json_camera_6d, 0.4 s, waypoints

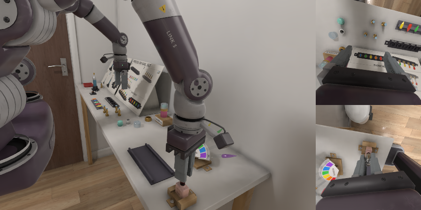R 63 166 432, -3 94 33, -65 24 -73, 17. L -194 -107 927, -4 94 33, -50 -30 81, 94. Base. Camera 1231, 4 -94 -33
{"right": {"position": [0.063, 0.166, 0.432], "rotation": [0.763, 0.236, -0.601, -0.645, 0.236, -0.727], "gripper": 0.017}, "left": {"position": [-0.194, -0.107, 0.927], "rotation": [-0.865, 0.136, -0.483, -0.501, -0.305, 0.810], "gripper": 0.094}, "base": [0.000, 0.000, 0.000]}

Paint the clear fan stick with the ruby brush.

{"right": {"position": [0.064, 0.165, 0.432], "rotation": [0.764, 0.236, -0.601, -0.645, 0.235, -0.727], "gripper": 0.012}, "left": {"position": [-0.194, -0.107, 0.927], "rotation": [-0.865, 0.137, -0.483, -0.501, -0.305, 0.810], "gripper": 0.094}, "base": [0.000, 0.000, 0.000]}
